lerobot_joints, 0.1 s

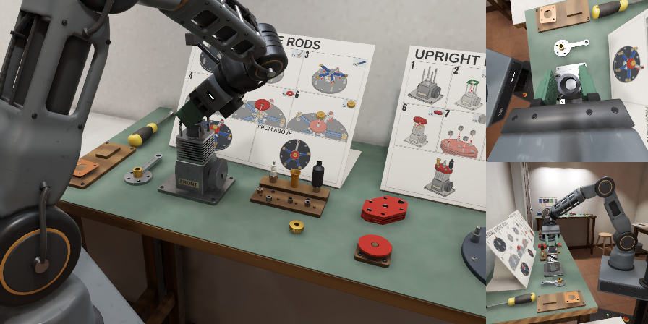R joints -9 21 102 44 79 54, 437 192 162, -34 64 -69, 88 47 0, 38. Torso joints 462. Base. Camera -5 -469 488, 57 66 -48, 76 -65 2
{"j1.pos": -9.4, "j2.pos": 20.7, "j3.pos": 102.4, "j4.pos": 44.0, "j5.pos": 79.3, "j6.pos": 53.7, "grip.pos": 41, "t1.pos": 461.5, "forward.pos": 0.0, "left.pos": 0.0, "turn_left.pos": 0.0}

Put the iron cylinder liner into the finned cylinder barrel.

{"j1.pos": -9.3, "j2.pos": 20.7, "j3.pos": 102.4, "j4.pos": 44.0, "j5.pos": 79.3, "j6.pos": 53.6, "grip.pos": 57, "t1.pos": 461.5, "forward.pos": 0.1, "left.pos": 0.0, "turn_left.pos": 0.0}
